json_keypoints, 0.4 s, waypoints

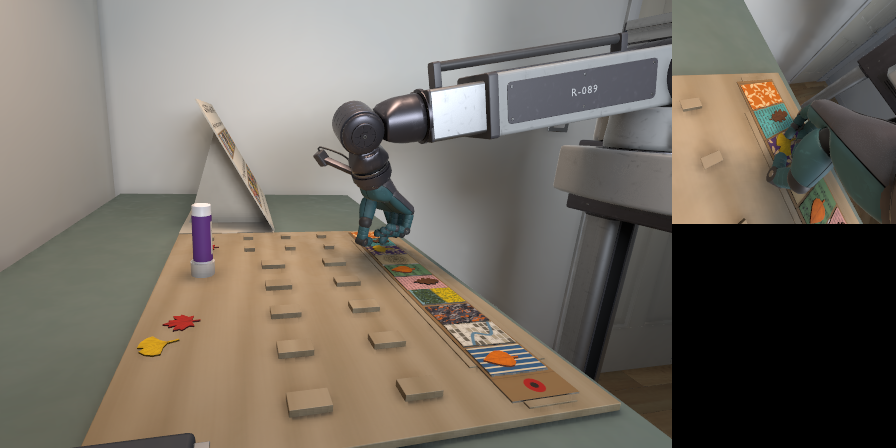R 502 -149 878, 10 5 -99, -91 -40 -12, 10, tips 18 27 104, 18 68 105, 7 36 87, -8 31 78, -18 32 70. Base. Camera 830 454 1100, -37 -89 -26, -93 36 5
{"arm": {"points": [489.4, -155.5, 997.4, 515.4, -143.3, 880.0, 488.4, -155.1, 876.5], "thumb": [17.8, 27.2, 104.0], "index": [18.0, 67.8, 105.1], "middle": [6.6, 35.9, 86.8], "ring": [-8.4, 31.3, 78.2], "little": [-18.2, 32.4, 70.4]}, "base": [0.0, 0.0, 0.000]}

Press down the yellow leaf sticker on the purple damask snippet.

{"arm": {"points": [481.4, -160.2, 998.5, 512.4, -143.3, 882.8, 486.3, -157.3, 877.7], "thumb": [17.8, 26.9, 104.0], "index": [17.9, 68.1, 105.2], "middle": [6.6, 35.1, 85.4], "ring": [-8.3, 31.2, 77.7], "little": [-17.9, 32.7, 71.0]}, "base": [0.0, -0.1, 0.000]}
